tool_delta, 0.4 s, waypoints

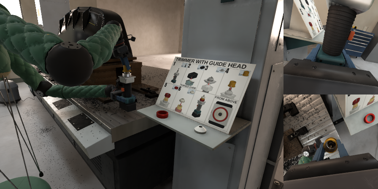R -84 150 986, 30 95 14, 43 0 -90, 38. L -76 335 975, 63 0 -77, -77 0 -63, 64. Base. Camera 461, 0 30 95, 100 0 0

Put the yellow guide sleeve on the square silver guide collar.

R496500509500500500490 L502500500500500500490 B500500500
